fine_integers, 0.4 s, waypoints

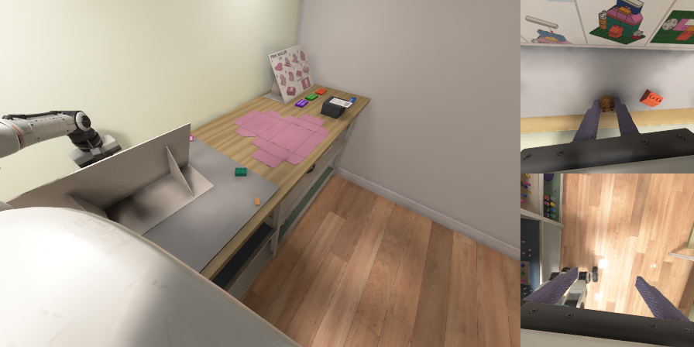R 330 -362 306, 0 0 -100, -16 -99 0, 128. L 286 784 29, 1 12 -99, -100 7 0, 31. Base. Head 30 46. Camera 140 40 563, 60 35 -72, 50 -87 0
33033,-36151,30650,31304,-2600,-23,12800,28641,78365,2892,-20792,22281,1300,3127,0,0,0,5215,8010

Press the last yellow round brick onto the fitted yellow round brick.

33034,-36151,30650,31304,-2599,-23,12800,28632,78370,3993,-20782,22285,1302,79,-2,2,1,5197,8009
